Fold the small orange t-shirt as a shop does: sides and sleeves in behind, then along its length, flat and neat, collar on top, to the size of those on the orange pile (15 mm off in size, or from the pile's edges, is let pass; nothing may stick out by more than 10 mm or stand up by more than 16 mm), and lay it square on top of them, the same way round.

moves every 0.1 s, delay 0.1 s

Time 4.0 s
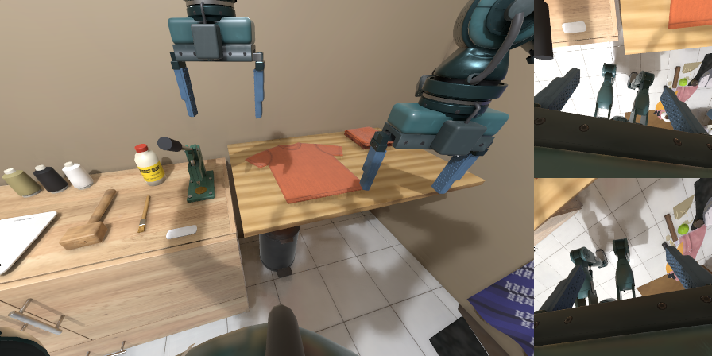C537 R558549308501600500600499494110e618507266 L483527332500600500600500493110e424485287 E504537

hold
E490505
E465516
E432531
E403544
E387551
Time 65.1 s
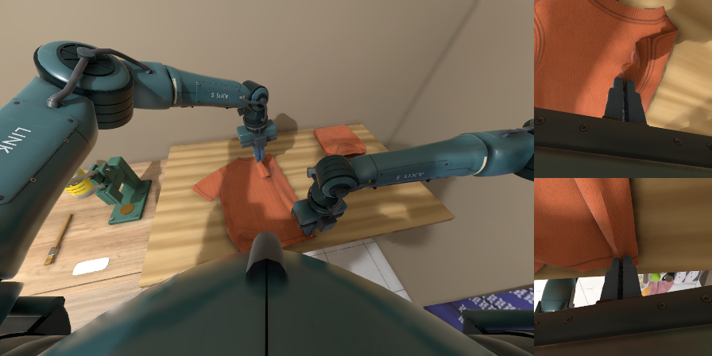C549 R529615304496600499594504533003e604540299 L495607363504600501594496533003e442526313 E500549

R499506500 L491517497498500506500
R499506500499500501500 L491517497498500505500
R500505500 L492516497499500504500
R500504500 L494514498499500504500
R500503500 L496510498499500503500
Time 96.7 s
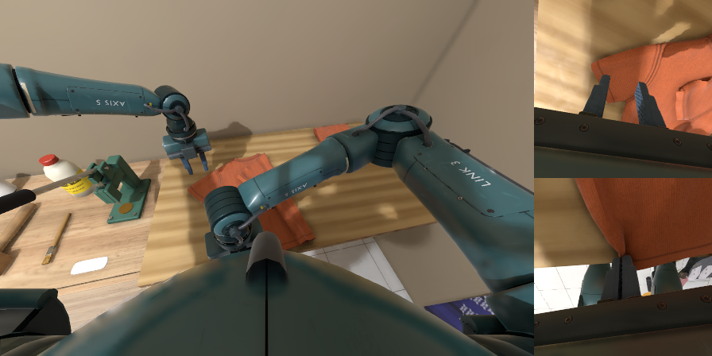C549 R486615287500600500594500535002e554546314 L448603347500600500593500538036e399520297 E500549

L496506497500501500495
L494510494500502500500
L492513492500503500500
L491516491500503500500
L491516492500503500500e488515494
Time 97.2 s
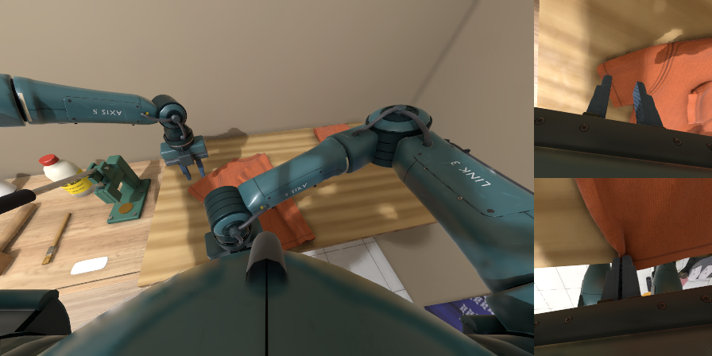C549 R486615287500600500594500535002e554546314 L445608344500600500594500535031e397522296 E500549

L492515493500502500500
L494514495500502500497
L497512497500502500500
L499511498500502500500
L499510499
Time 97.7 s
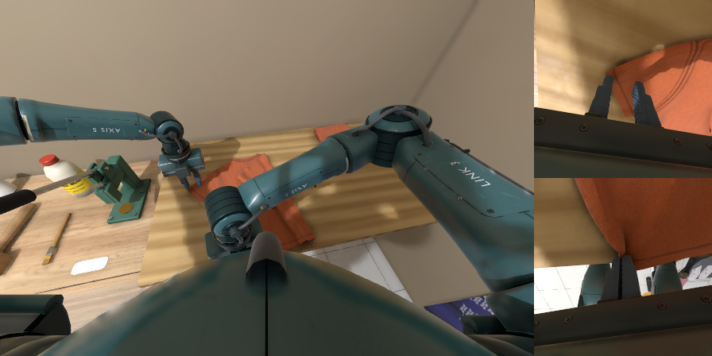C549 R486616287500600500594500535002e554546314 L442616342500600500595500531028e393528294 E500549

L500508500
L500507500
L500506500
L500505500
L500504500
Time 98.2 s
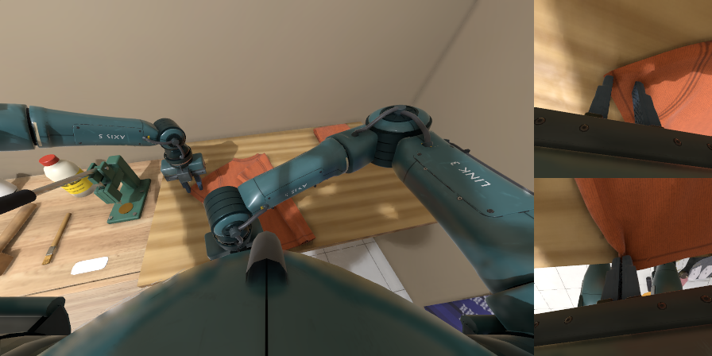C549 R486616287500600500594500535002e554546314 L441620341500600500595500530028e394530295 E500549

L500503500
L500504500500501500496
L501504500
L501504500500500500495
L502504500
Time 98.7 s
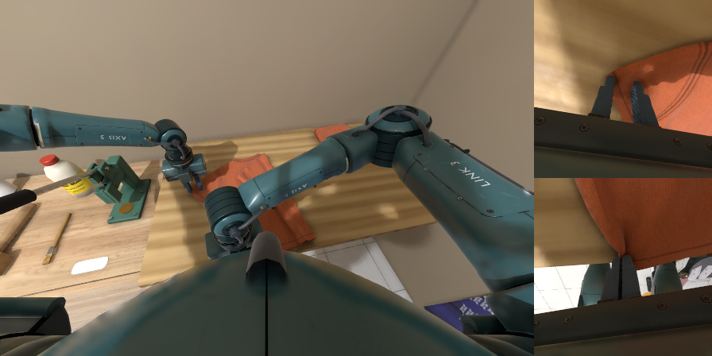C549 R486616287500600500594500535002e554546314 L442621342500600500596500529020e394530295 E500549

L502504500500500500495
L503504501
L502504501500500500496
L503504500
L502504500499500500497
